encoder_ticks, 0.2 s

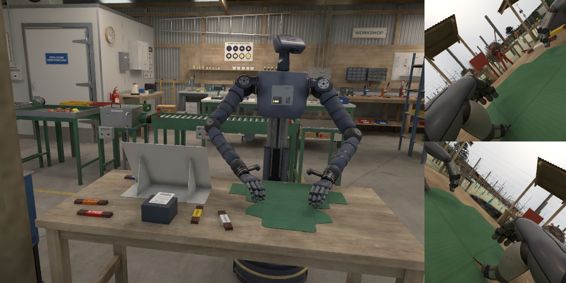R joints 38 33 -76 70 -78 -13 135, 619 -108 32, 48 28 -83, 71 43 56, 51, tips 16 14 124, 21 80 125, 4 81 125, -12 81 122, -28 82 109. L joints 30 32 -60 69 -87 -7 134, 628 137 33, 50 -26 -83, -73 39 -56, 51, tips 13 -14 124, 21 -80 125, 4 -81 125, -12 -81 122, -27 -83 109. Torso joints 819. Base. Camera 1970 -121 611, -96 -15 -23, -16 99 2
2477,2420,1184,2847,1160,1895,3580,51,16,14,124,21,80,125,4,81,125,-12,81,122,-28,82,109,2384,2407,1367,2835,1058,1968,3573,51,13,-14,124,21,-80,125,4,-81,125,-12,-81,122,-27,-83,109,819,0,0,2048

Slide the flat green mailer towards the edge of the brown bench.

2467,2451,1185,2870,1100,1913,3639,61,13,4,124,21,80,125,4,81,125,-12,81,122,-27,83,109,2381,2412,1352,2858,1041,1990,3586,59,17,-7,124,21,-80,125,4,-81,125,-12,-81,121,-27,-83,109,818,0,0,2048
